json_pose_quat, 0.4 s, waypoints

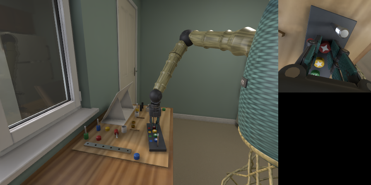R 592 -316 49, 0 0 -100, -91 -42 0, 26. Base. Camera 332 539 563, 39 -88 -28, -91 -41 1
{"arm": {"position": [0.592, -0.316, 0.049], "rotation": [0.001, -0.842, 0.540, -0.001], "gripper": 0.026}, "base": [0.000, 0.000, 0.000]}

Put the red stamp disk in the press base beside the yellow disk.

{"arm": {"position": [0.592, -0.317, 0.047], "gripper": 0.000}}
